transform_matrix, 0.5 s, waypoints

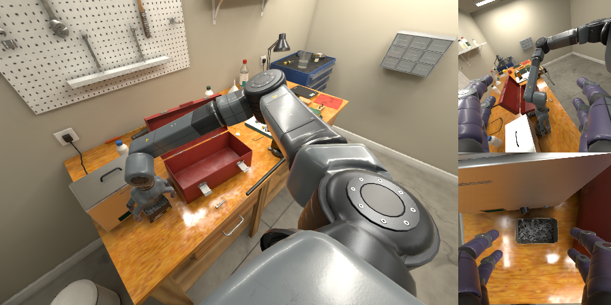R 611 -126 99, 24 0 -97, 0 -100 0, 132, tips 22 -76 176, 22 75 176, -22 75 176, -22 -75 176. L 555 79 617, -17 -94 -29, -90 27 -34, 151, tips 22 88 176, 22 -88 176, -22 -88 176, -22 88 176. Camera 108 -59 776, 51 -51 -70, -71 -70 0
right matrix: 0.972 0.000 0.236 0.611 -0.001 -1.000 0.002 -0.126 0.236 -0.003 -0.972 0.099; gripper: 0.132; thumb: 0.022 -0.076 0.176; index: 0.022 0.075 0.176; middle: -0.022 0.075 0.176; ring: -0.022 -0.075 0.176
left matrix: -0.399 -0.901 -0.172 0.555 -0.205 0.271 -0.941 0.079 0.894 -0.340 -0.293 0.617; gripper: 0.151; thumb: 0.022 0.088 0.176; index: 0.022 -0.088 0.176; middle: -0.022 -0.088 0.176; ring: -0.022 0.088 0.176

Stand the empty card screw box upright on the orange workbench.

right matrix: 0.946 -0.001 0.324 0.624 -0.001 -1.000 0.000 -0.128 0.324 0.000 -0.946 0.074; gripper: 0.124; thumb: 0.022 -0.072 0.176; index: 0.022 0.072 0.176; middle: -0.022 0.072 0.176; ring: -0.022 -0.072 0.176
left matrix: -0.399 -0.901 -0.172 0.555 -0.205 0.271 -0.941 0.080 0.894 -0.340 -0.293 0.617
